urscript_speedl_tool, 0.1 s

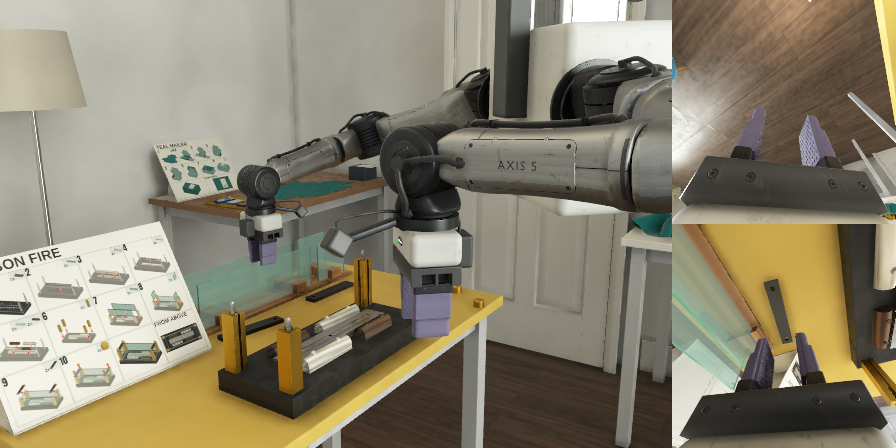R -175 397 1374, 1 100 -1, 64 -1 -76, 30. L 91 260 653, 0 100 0, -11 0 99, 44. Base. Camera 1369, -1 23 97, 100 3 0

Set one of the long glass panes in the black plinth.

speedl(in_tool([0.136, -0.213, 0.025, 0.03, 0.07, -0.33]), a=5) # right
rq_move(174) # right
speedl(in_tool([0.000, 0.000, 0.000, 0.00, 0.00, 0.00]), a=5) # left
rq_move(136) # left
set_base([0.000, 0.000, 0.00])
